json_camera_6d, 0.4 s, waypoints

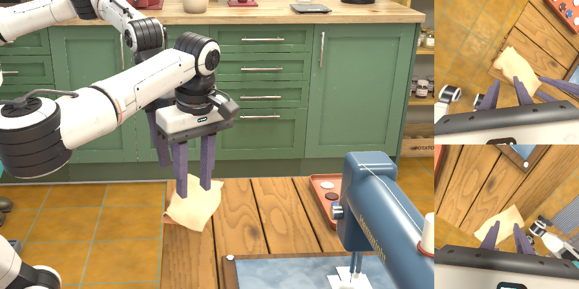R -43 77 969, -4 86 52, -85 25 -47, 39. L -91 35 1068, 18 95 24, 67 6 -74, 39. Camera 1325, 0 -92 -40
{"right": {"position": [-0.043, 0.077, 0.969], "rotation": [0.533, 0.455, -0.714, -0.845, 0.247, -0.474], "gripper": 0.039}, "left": {"position": [-0.091, 0.035, 1.068], "rotation": [0.719, -0.300, 0.626, 0.670, 0.060, -0.740], "gripper": 0.039}}

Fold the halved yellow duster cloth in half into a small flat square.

{"right": {"position": [-0.012, 0.075, 0.992], "rotation": [0.834, 0.347, -0.429, -0.539, 0.349, -0.766], "gripper": 0.039}, "left": {"position": [-0.076, 0.050, 1.049], "rotation": [0.887, -0.418, 0.194, 0.302, 0.211, -0.930], "gripper": 0.039}}
